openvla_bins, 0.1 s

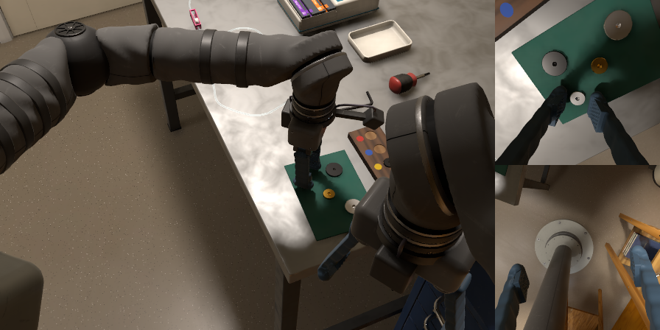R 144 140 602, 3 60 80, 79 47 -38, 124. L 103 10 1011, 3 60 80, -37 75 -55, 27. Camera 847, -3 -60 -80

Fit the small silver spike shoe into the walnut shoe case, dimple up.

128 128 128 128 128 128 255 128 129 130 128 128 128 56
